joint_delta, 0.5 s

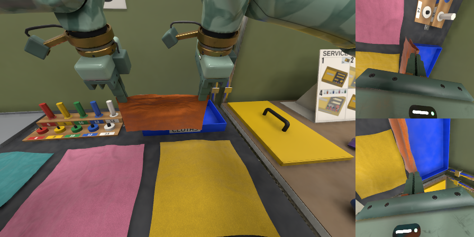R joints 145 28 -86 98 -121 121 -58, 585 -105 180, 34 -2 -94, 94 -3 34, 2. L joints 152 29 -96 97 141 -109 11, 594 109 181, 34 -1 -94, 94 -3 34, 2. Torso joints 76. Base. Head -6 36. Camera 291 -8 317, 81 -8 -58, -10 -100 0

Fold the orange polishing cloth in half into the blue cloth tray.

R478543474421463437395498 L451381509332415523460498 T501 B500500500
